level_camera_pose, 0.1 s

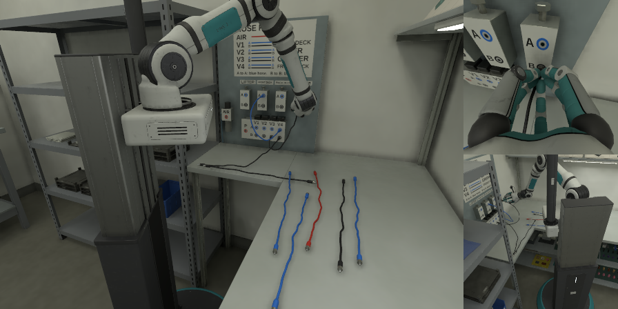R 339 259 1253, 19 30 93, 55 75 -36, 9, tips 0 -13 147, 12 -4 146, 8 11 147, -6 9 145, -12 -4 146. Base. Camera 530, -1 37 93, 100 2 0
R585565563519530593555575464009t500500500i500500500m500500500r500500500l500500500 B500500500

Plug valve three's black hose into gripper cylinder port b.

R586565566520529593556575464011m499500500r492499503l506508497
